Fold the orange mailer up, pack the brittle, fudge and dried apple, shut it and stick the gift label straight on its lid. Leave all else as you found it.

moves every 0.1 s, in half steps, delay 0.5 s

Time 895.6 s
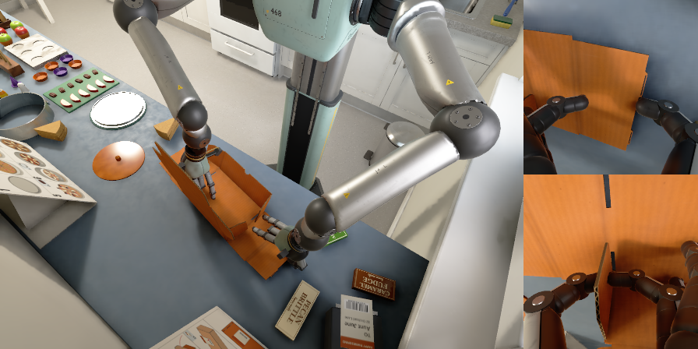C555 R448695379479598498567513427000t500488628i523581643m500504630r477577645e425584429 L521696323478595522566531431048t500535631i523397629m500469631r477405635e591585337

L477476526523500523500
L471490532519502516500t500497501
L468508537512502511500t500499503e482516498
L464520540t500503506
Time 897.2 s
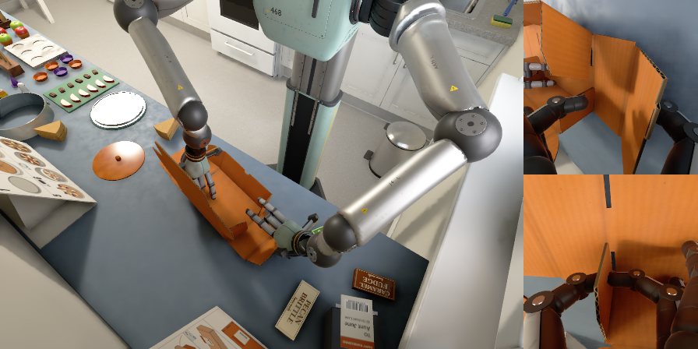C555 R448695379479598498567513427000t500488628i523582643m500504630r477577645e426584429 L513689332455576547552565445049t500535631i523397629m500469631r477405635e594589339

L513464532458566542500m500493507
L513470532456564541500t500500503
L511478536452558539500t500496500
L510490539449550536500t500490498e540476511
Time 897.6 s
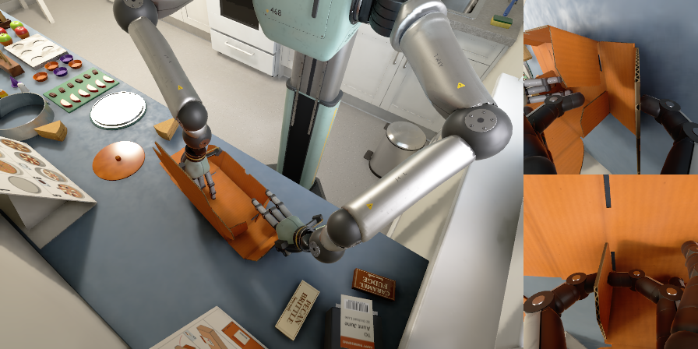C555 R448695379479598498567513427000t500488628i523582643m500504630r477577645e425584429 L514684336453574548522563426066t500544640i523397629m500461639r477405635e599585339

L509496540449544531500e538480512
L504498537451538525500t500491497e534492513
L497502531455528517500t500494498
L492504527460518513500t500496498
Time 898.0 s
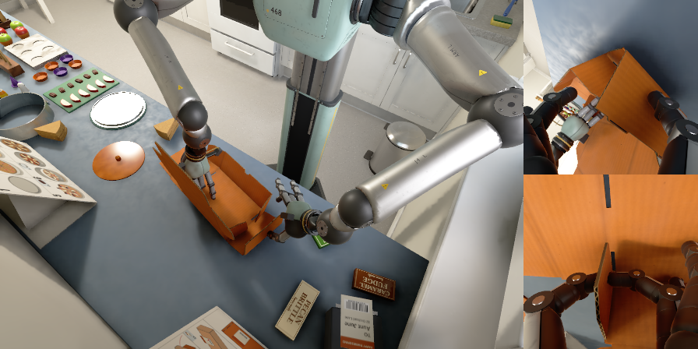C555 R448695379479598498567513427000t500488628i523582643m500504630r477577645e426584429 L517677343452576545468533411081t500552647i523397629m500454646r477405635e607579340

L487504526466500511500
L484508529468486510500t500499499
L483508532469480512500t500501500
L479508529471478511500e510540510
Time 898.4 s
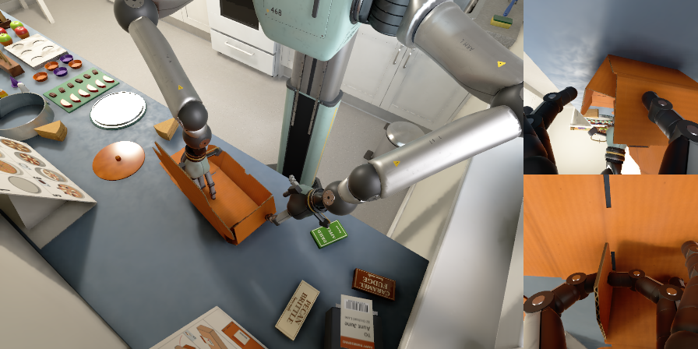C555 R448695379479598498567513427000t500488628i523582643m500504630r477577645e425584429 L518677350448580530440492420073t500544645i523397629m500454646r477405635e615576343

L468510513477474506500t500501501e485538496
L458508496484474502500t500502501e455526481
L453504482489484498500t500502501
L453502482489492495500t500502501
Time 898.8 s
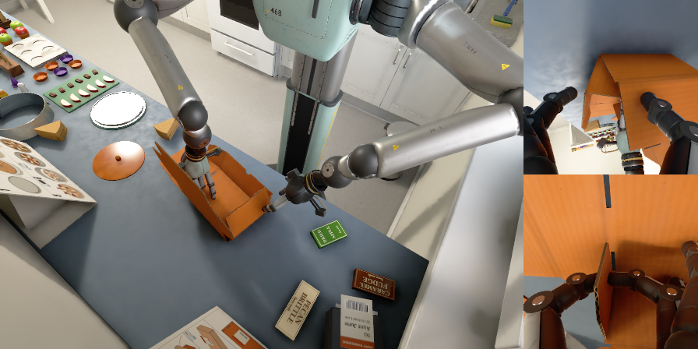C555 R448695379479598498567513427000t500488628i523582643m500504630r477577645e426584429 L514679356440580507447467422072t500544643i523397629m500454646r477405635e620579346

L460496496489498488500t500502501
L466492514488504479500
L465494523486510470500
L462502527486514463500
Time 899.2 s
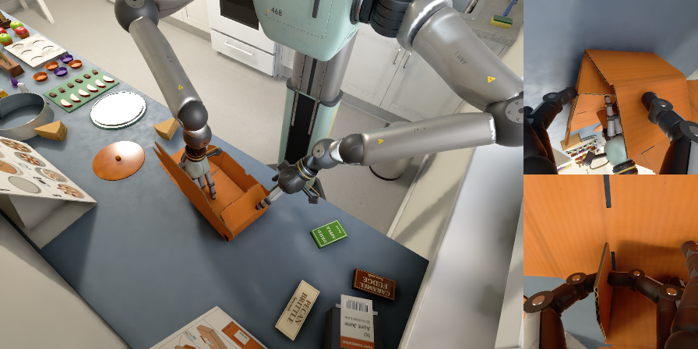C555 R448695379479598498567513427000t500488628i523582643m500504630r477577645e425584429 L507680355440578486460455420075t500546644i523397629m500453646r477405635e613585344

L462512522493518456500m500502500
L469518515503518452500m500503500
L481516504509510457500
L490514500511504463500t500497500i500501501m500507500r500493494
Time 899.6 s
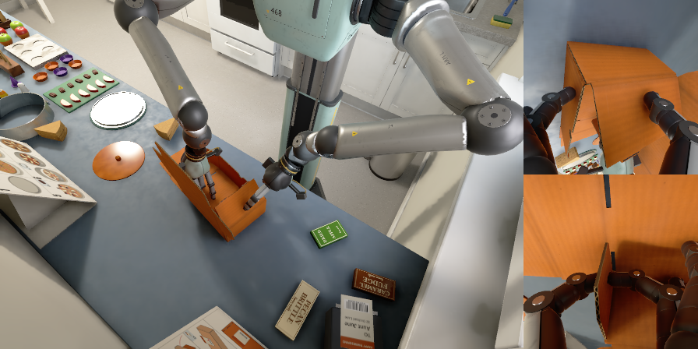C555 R448695379479598498567513427000t500488629i523582643m500504630r477577645e425584429 L500680357450585480451454426078t500548645i523397629m500452646r477405635e595584338

L492514499511502468500t500492500i500505504m500513500r500496496
L493514497513500469500t500487499i500506505m500520499r500500499
L493512497518498470500t500491500i500506505m500513500r500504503e443498516
L493510497522496475500i500506505m500510500r500504503e450500516
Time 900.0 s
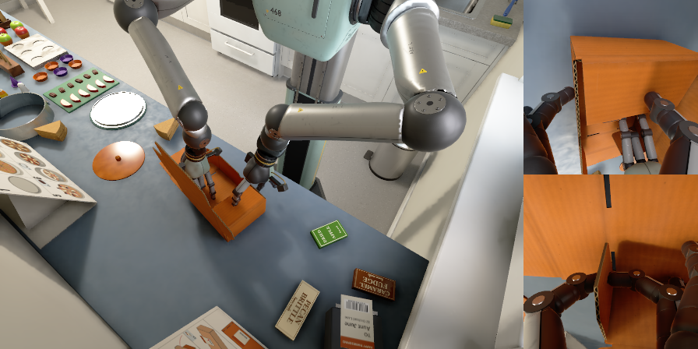C555 R448695379479598498567513427000t500488628i523582643m500504630r477577645e426584429 L494682360476596484431472433079t500548645i523397629m500452646r477405635e567579337

L492510499524494478500t500499500i500506505m500506500e457498516
L494512499524496478500t500501500i500507505m500505500r500499499e454504518
L501516492515504480500t500503500i500504503m500503500r500496497e455506520
L510522486508510480500i500500499m500502500r500494496
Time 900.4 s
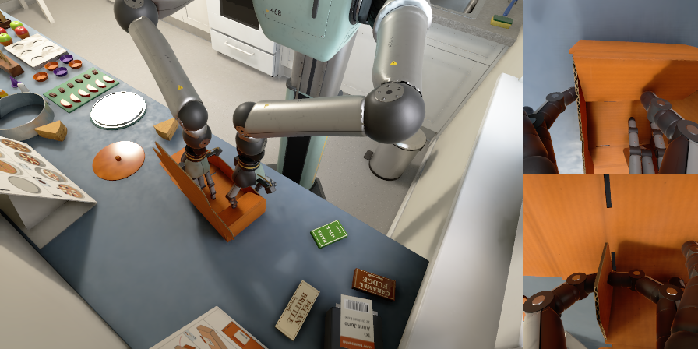C555 R448695379479598498567513427000t500488628i523582643m500504630r477577645e426584429 L493685360498600494426495433065t500541645i523403633m500458646r477407637e553578340

L518520480505510482500t500503500i500498498m500502500r500493495
L522516475503504483500t500503500i500496497m500501500r500493495
L525512473500492490500i500495497r500495496
L527506476499486498500i500496497r500496497
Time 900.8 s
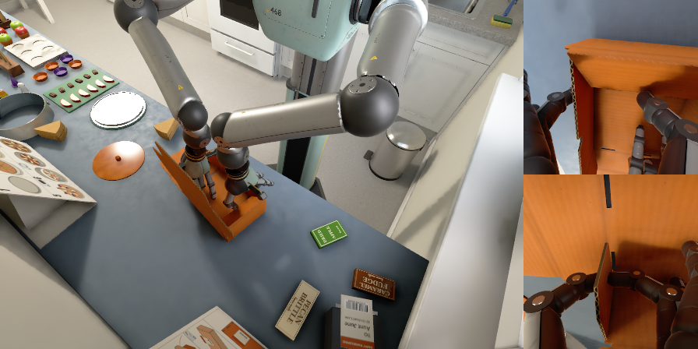C555 R448695379479598498567513427000t500488628i523582643m500504630r477577645e426584429 L493687360514599509427516433065t500540645i523410639m500457647r477411640e544579344

L536504485499506506500t500502500i500497497m500501500
L540502498500534507500t500503500i500497498m500499500r500497498
L539500497501564502500t500502500i500493494m500498500r500496496
L528498488502578499500t500501500m500497500
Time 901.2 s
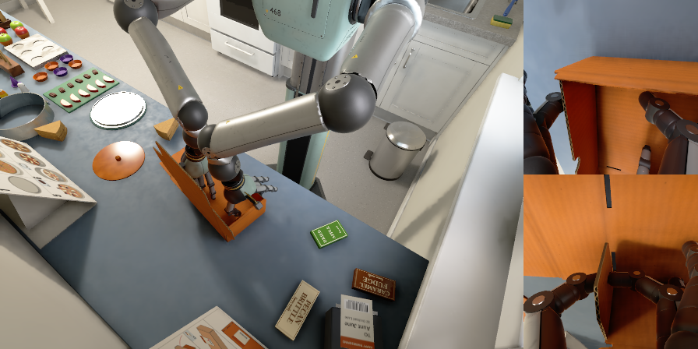C555 R448695379479598498567513427000t500488628i523582642m500504630r477577645e426584429 L496691356524596510427525436069t500542645i523406636m500456647r477404635e539581347

L494500467503552500500r500496496
L465502454504512502500i500496496r500498498
L464500459504474499500t500499501i500496496
L479500478508448497500
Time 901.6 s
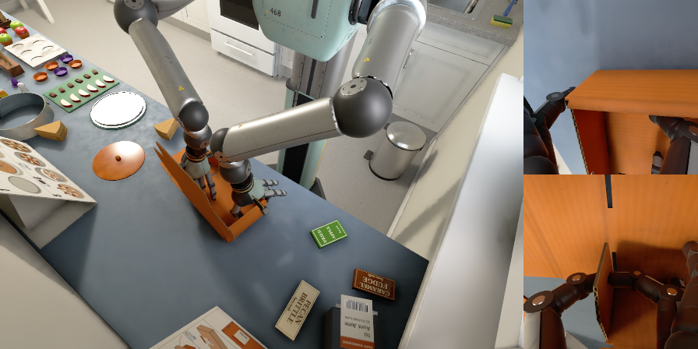C555 R448695379479598498567513427000t500488628i523583642m500504630r477577645e426584428 L502691354522597505413522456075t500549645i523400632m500456647r477401632e544578344

L495500486509434496500t500498500
L504500485511434495500t500499500r500497498
L500496490508454497500i500496496
L501496487500470497500r500496496
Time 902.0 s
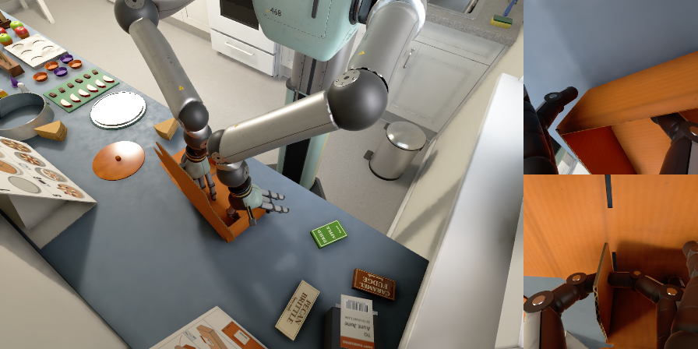C555 R448695379479598498567513427000t500488628i523583642m500504630r477577645e426584428 L498691347522597505407523471077t500549645i523401633m500454647r477402633e540578345

L501496487t500503500m500505500r500496497
Lm500506500
L502496489499476496500t500507499i500496496m500504500
L501498494493500497500t500508499
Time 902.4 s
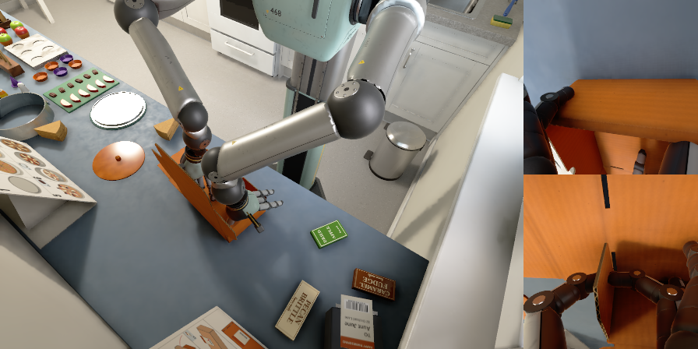C555 R447695378478598497567513427000t500488629i523583642m500505630r477577645e426584428 L497691346520596519420527447078t500545645i523402633m500450647r477401632e543582345

L504498502490528500500t500509499e480482507
L507496510491554504500t500508499
L510488515495566506500i500496496m500499500
L512462516498542504500m500498500
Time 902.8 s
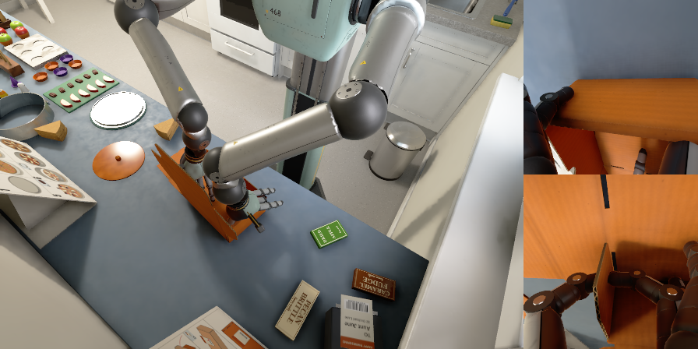C555 R447695378478598498567513427000t500488629i523583642m500505630r477577645e426584428 L497692347519596518419526448078t500545645i523402633m500450646r477398629e543582344

L512434514500508500500t500500501
L515420511500486500500t500498501
L517422510500472500500t500497501i500496496
L521446505500452497500t500496500
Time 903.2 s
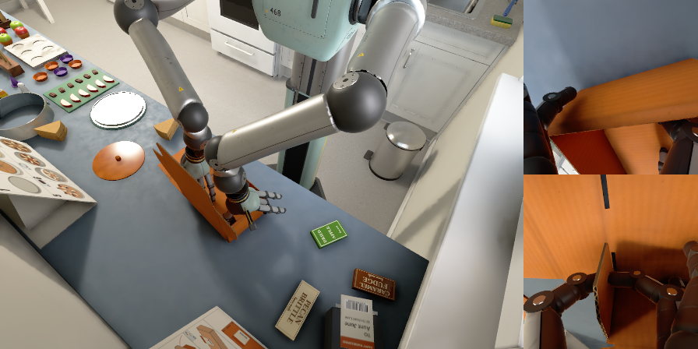C555 R448695378478598498566513426000t500488629i523584642m500505630r477577645e426584428 L498691347520598504404520482084t500555644i523402633m500453646r477398629e542576345

L520474498502440496500t500496500
L513492498502458496500
L504498499i500496496
L500500503502498499500
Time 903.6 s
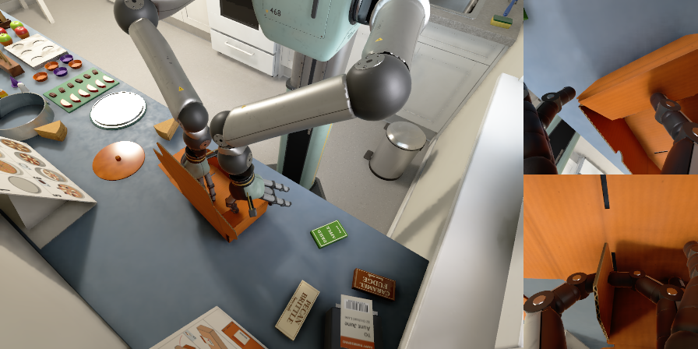C555 R448695378478598498566513426000t500488629i523583642m500505630r477577645e426584428 L501675350519598504405519477085t500554645i523402633m500452646r477398629e549566342

hold
hold
Li500496497
L502496503498496501500t500498500i500495495m500502500
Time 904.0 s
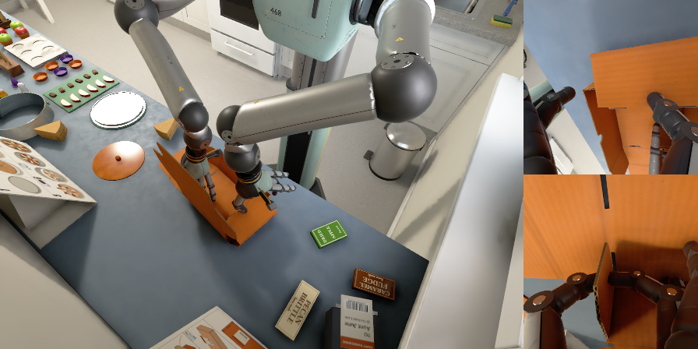C555 R448695378478598498566513426000t500488629i523583642m500504630r477577645e426584428 L504672349519598510416521451082t500551645i523403634m500452646r477398629e554566340

R502520513506498505500 L511476505493472510500m500504500
R500522514505498504500 L523456508489444520500t500489500i500498498m500517499r500503503e592482481
R500522514504500502500 L539456514491430526500t500480499i500501501m500529496r500506505
R499522513504500502500 L551472520494430526500t500500501i500495496m500496500r500499499
L559488525497430527500t500506500i500496497
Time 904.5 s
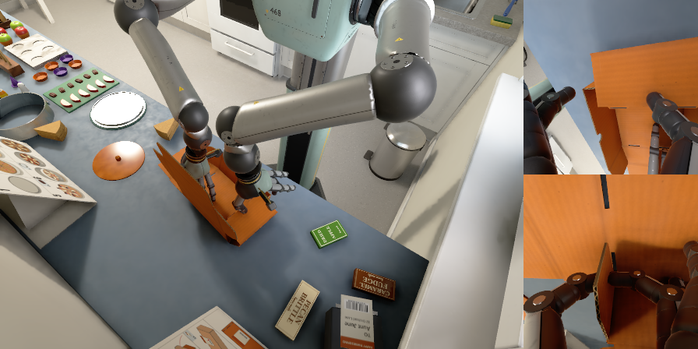C555 R448695378478598498566513426000t500488629i523583642m500504630r477577645e426584428 L504672350518598511416521450082t500551645i523402633m500452646r477398629e554566340

R498520511506498505500 L553498524501434526500i500496496
L532500514502460516500i500497497
hold
hold
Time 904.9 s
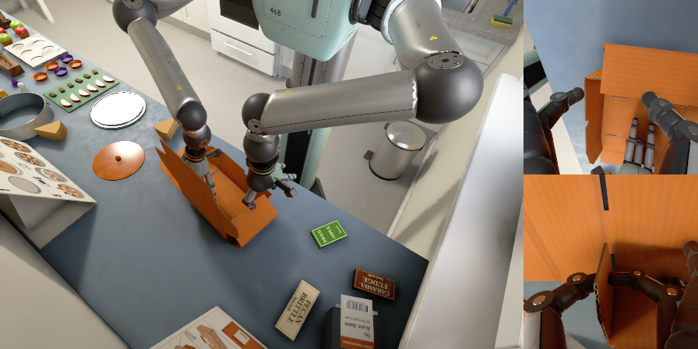C555 R448696379481598495566510426000t500488628i523583642m500504630r477577645e424585430 L510664352500600508441506420050t500539645i523403634m500472645r477401633e579565336

L495500503502500499500
hold
hold
Li500505504
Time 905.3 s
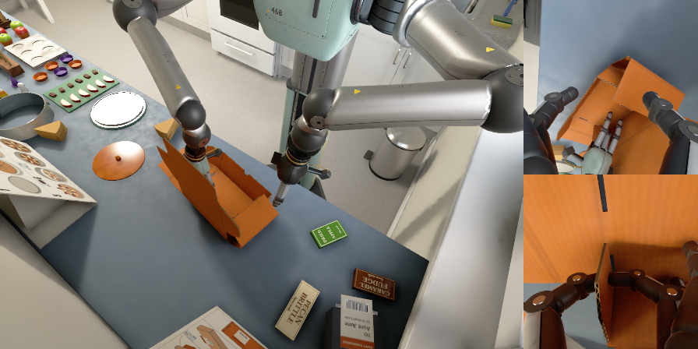C555 R448696378481598494566509426000t500488628i523582642m500504629r477577645e424585431 L519664355482598504475499403076t500547645i523398630m500454646r477397629e598568338

Li500516512
Li500518513
Li500519511
Li500519510
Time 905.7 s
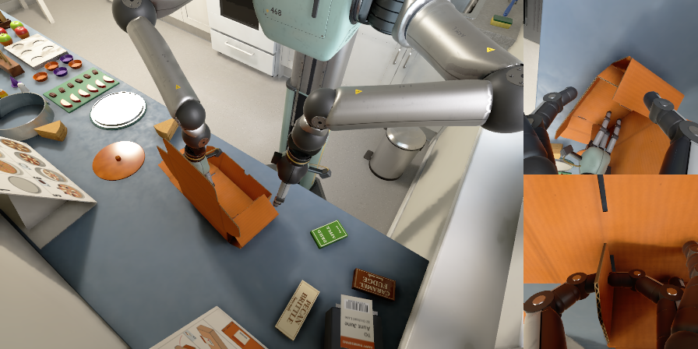C555 R448696378481598494566509426000t500488628i523583642m500504629r477577645e424585430 L519664356483598504475500403076t500548645i523397629m500454646r477397629e598568338

Li500520508
Li500520507
Li500521506
Li500521504
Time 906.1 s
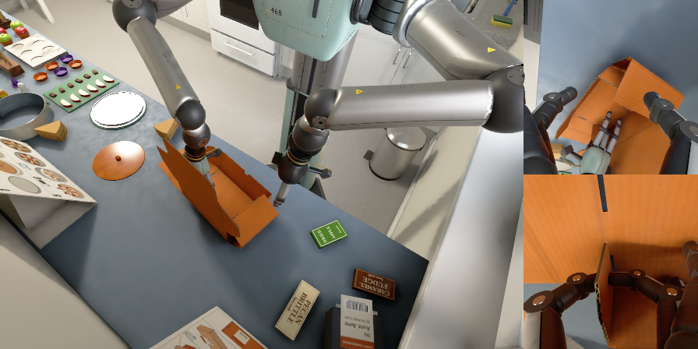C555 R448696378481598494567509426000t500488628i523583642m500504629r477577645e424585431 L519664356483598504475500403076t500548645i523412640m500454646r477397629e597568338

Li500521503
Li500521501
Li500521500
Li500521498
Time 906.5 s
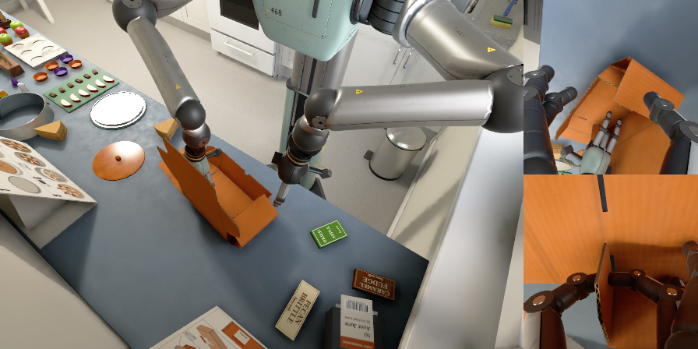C555 R448696378481598494567509426000t500488628i523583642m500504629r477577645e424585431 L519664356483598504475500403076t500547645i523436650m500454646r477397629e597568338

Li500521497
Li500520495
Li500520494
Li500519493
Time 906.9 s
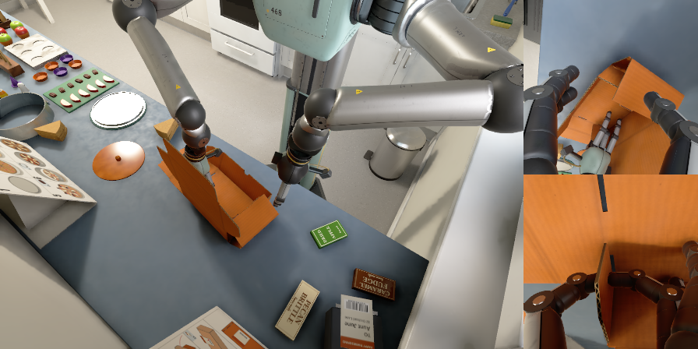C555 R448696378481598494567509426000t500488628i523583642m500504629r477577645e424585431 L519664356483598504475500403077t500548645i523462654m500454646r477397629e597568338

Li500518491
Li500516491
Li500512492
Li500508493
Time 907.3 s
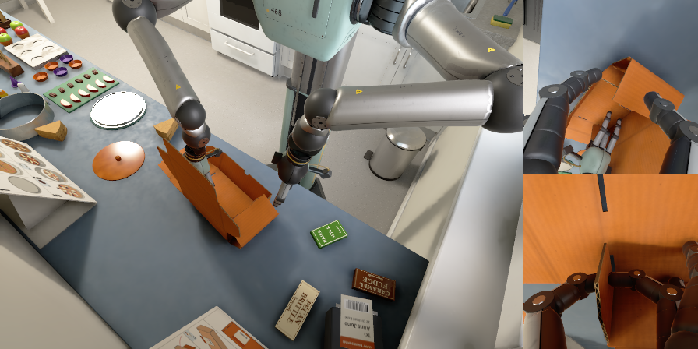C555 R448696378481598494567509426000t500488628i523583642m500504629r477577645e424585431 L519664356483598504475500403077t500548645i523487650m500454646r477397629e597568338

Li500506494
Li500504494
Li500503494
Li500503494
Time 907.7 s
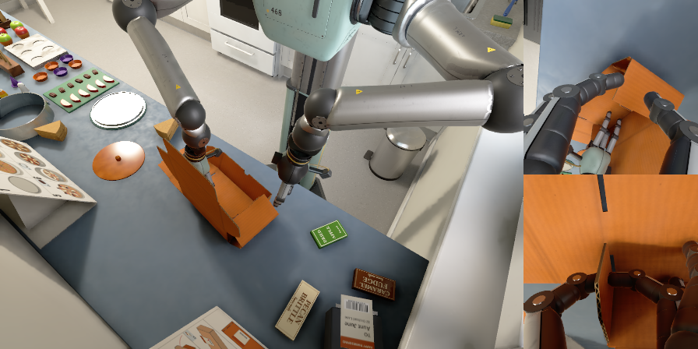C555 R448696378481598494567509426000t500488628i523583642m500504629r477577645e424585431 L519664356483598504475500403077t500548645i523509640m500454646r477397629e597568338

L500502500i500503494
L503520493503498505500i500503494
L507540485510494510500i500502494
L511548480514490512500i500502494
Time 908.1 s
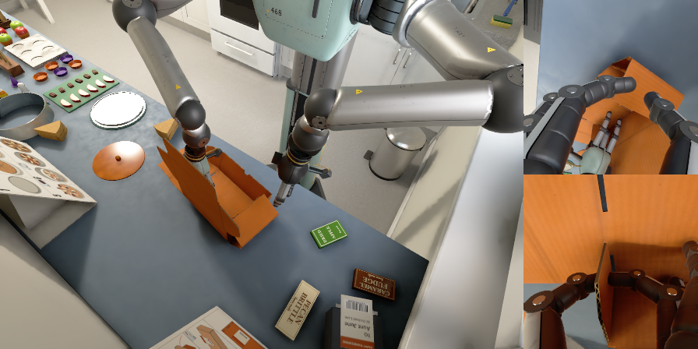C555 R448696378481598494567509426000t500488628i523583642m500504629r477577645e424585431 L519664356483598504475500403077t500548645i523516632m500454646r477397629e597568338

L509548481512490514500i500501494e534522510
L509548481511492512500i500501494e532522511
L504546485511492512500i500501494e524528510
L490550493511490512500i500501494
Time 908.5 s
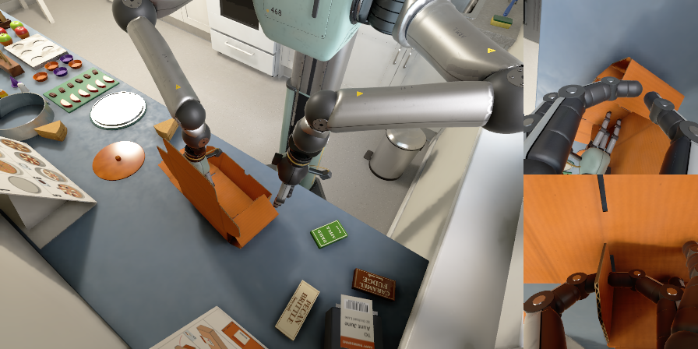C555 R448696378481598494567509426000t500488628i523583642m500504629r477577645e424585430 L519667355480598506476501403077t500548645i523520624m500454646r477397629e601572339

L471552504506484508500i500501494
L453532509494466499500i500500494
L443508513481454491500i500500494
L440494525472466488500i500500494
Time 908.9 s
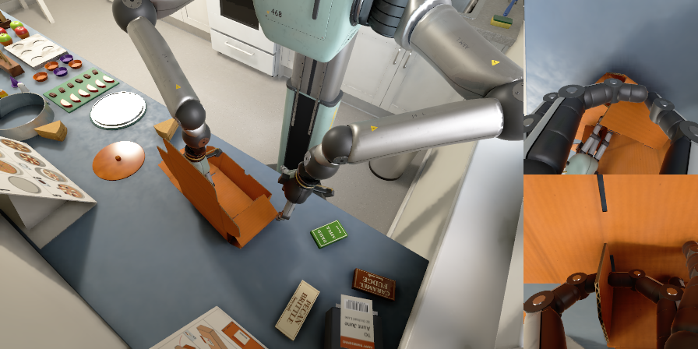C555 R448696378481598494567509426000t500488628i523583642m500504629r477577645e424585431 L521677350471595514482509402077t500548645i523522616m500454646r477397629e608577341

L442488536468486489500i500500494
L453486538469500490500i500499494m500501500e393498487
L463486534471508494500i500499494e403494495
L475486520469514495500
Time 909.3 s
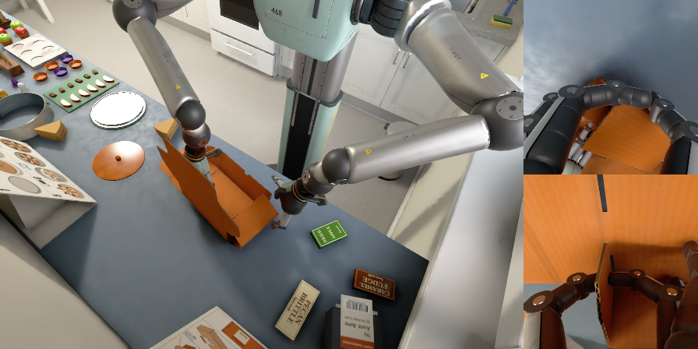C555 R448696378481598494567509426000t500488628i523582642m500504629r477577645e424585431 L514686350466594508501509400077t500548645i523523608m500454646r477397629e600583339

L483486514470518496500
L482490513479522495500
L479496512490524490500
L470500514504526485500
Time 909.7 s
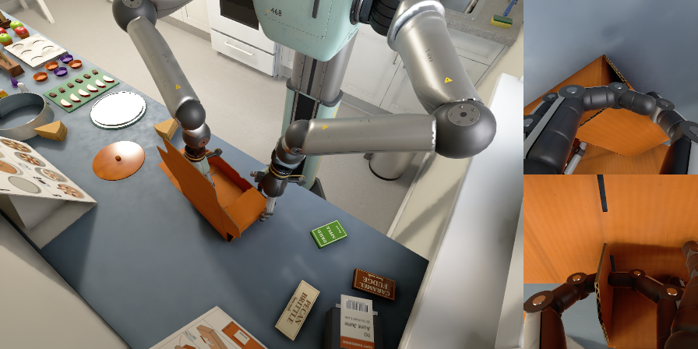C555 R448696378481598494567509426000t500488628i523583642m500504629r477577645e424585430 L504685357474595484509486401078t500548645i523522601m500453646r477397629e579583337

L466504514515530480500
L470514509521538471500
L472520502526546464500
L483516497523544467500
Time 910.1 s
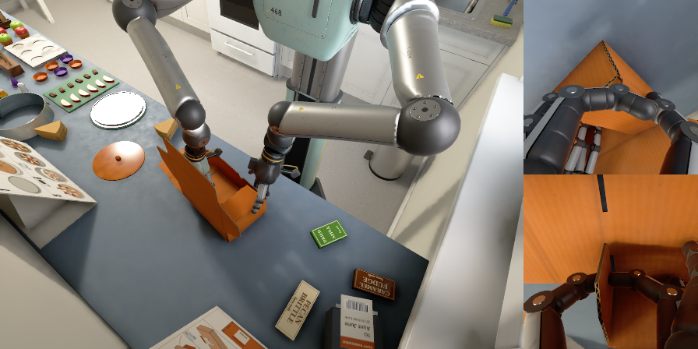C555 R448696378481598494567509426000t500488628i523583642m500504629r477577645e424585431 L500683359474592471495469405080t500551645i523522598m500453646r477397629e568582337

L494520495520538473500
L500522493522536475500
L503526490521536478500
L517530483513528481500e476502507
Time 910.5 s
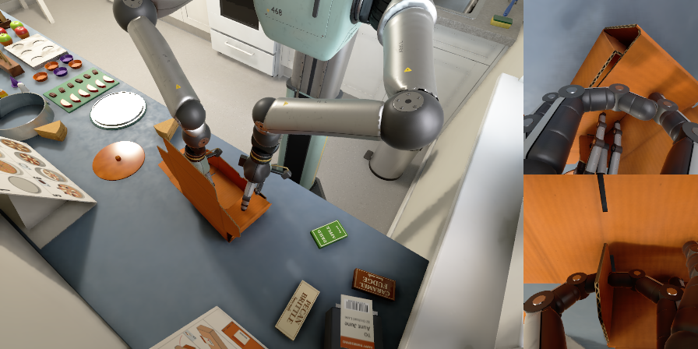C555 R448696379481598494566509426000t500488628i523583642m500504629r477577645e424585430 L494683361485598485468481407083t500553644i523522598m500452646r477397629e559579339

L532528470505518482500
R498518511 L545530463502508486500
L552532456
Ri500494503 L550536460
